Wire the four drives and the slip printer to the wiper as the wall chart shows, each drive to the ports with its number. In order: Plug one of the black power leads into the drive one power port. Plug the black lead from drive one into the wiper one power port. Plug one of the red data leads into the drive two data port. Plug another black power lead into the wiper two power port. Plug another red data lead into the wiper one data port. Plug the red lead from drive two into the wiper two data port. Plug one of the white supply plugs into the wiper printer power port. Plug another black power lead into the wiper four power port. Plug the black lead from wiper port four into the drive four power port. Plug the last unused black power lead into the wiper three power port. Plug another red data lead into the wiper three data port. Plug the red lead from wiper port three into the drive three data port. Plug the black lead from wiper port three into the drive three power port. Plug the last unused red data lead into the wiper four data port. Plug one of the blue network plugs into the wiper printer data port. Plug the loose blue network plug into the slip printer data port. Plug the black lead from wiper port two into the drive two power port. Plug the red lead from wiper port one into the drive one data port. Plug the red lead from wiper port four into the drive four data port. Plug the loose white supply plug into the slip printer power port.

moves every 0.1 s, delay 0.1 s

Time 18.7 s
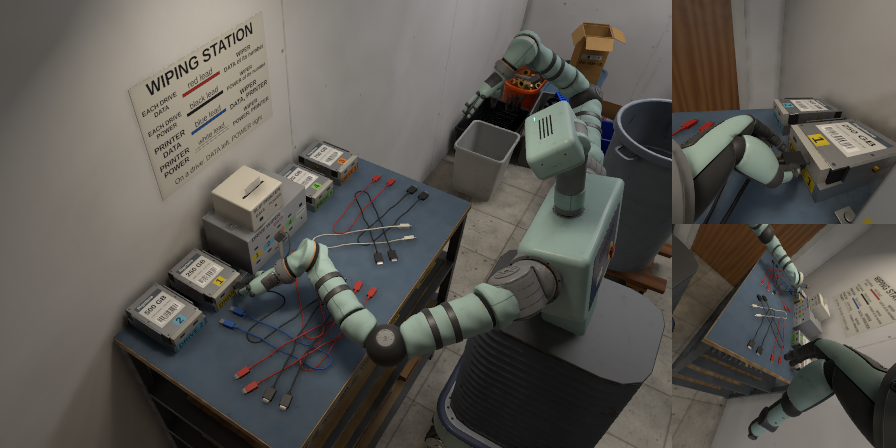C546 R606727583491598515414500448080t513490603i518589604m503590605e687725594 L440773459430561538549502587008t512474604i513446605m506462552e526755404

L497504501511491502500e503527518
L497503501508492498500e502521520
L497501502502496499500
L497501502497500502500e500508509
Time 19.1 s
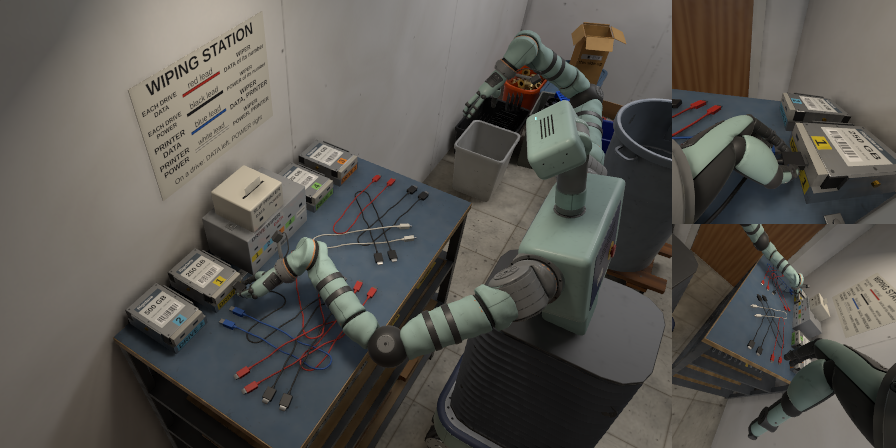C546 R606727583491598515414500448080t513490603i518589604m503590605e687725594 L439774460427557537541492591007t510474603i513445605m506462552e527763409

L496500501500499501500t507481493e501511512
L496501501504495498500e501511517
L497500501504496498500e500506514
hold
